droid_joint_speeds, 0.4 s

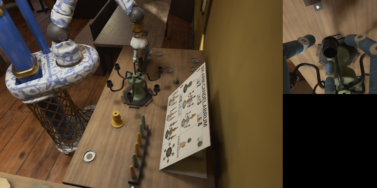R joints -11 31 -47 115 32 46 26, 429 -186 922, 1 -1 -100, 18 -98 1, 57, tips 0 -36 147, 32 18 147, -32 18 146. Torso joints 537. Base. Camera 111 -998 1551, 24 64 -72, 91 -40 -5

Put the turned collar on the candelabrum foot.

[-0.15, -0.31, -0.26, 0.02, -0.31, 0.22, 0.11, 0.60, 0.000, 0.000, 0.000, 0.000, 0.000, 0.000, 0.000, 0.000, 0.000, 0.000, 0.000, 0.000, 0.000]
